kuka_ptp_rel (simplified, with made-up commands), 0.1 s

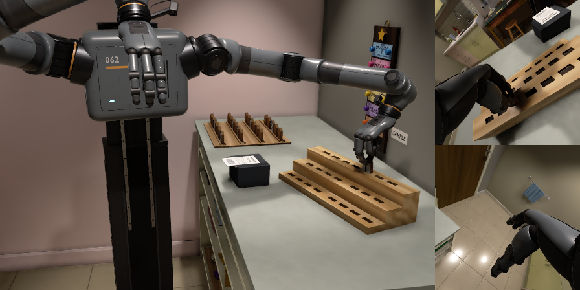R joints 91 55 -52 105 -108 97 -114, 505 -21 1240, 0 0 -100, 100 0 0, 96, tips 17 -13 122, 29 106 123, 6 107 125, -18 107 121. L joints -25 76 26 74 111 -100 -108, 286 645 957, 0 6 -100, -14 99 6, 7, tips 17 -35 123, 24 -58 125, 6 -58 125, -14 -43 57. Torso joints 711. Base. Camera 1350 -137 1400, -91 27 -30, 29 96 -1

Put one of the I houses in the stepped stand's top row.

L: PTP_REL {A1 -0.09, A2 0.03, A3 0.12, A4 0.03, A5 0.03, A6 -0.05, A7 0.03}
L: GRIP(0.0)
L: SET_thumb({thumb_x -0.4, thumb_y 2.6, thumb_z 1.2})
L: SET_index({index_x 0.0, index_y -1.5, index_z 0.9})
L: SET_middle({middle_x 0.0, middle_y -2.2, middle_z 1.4})
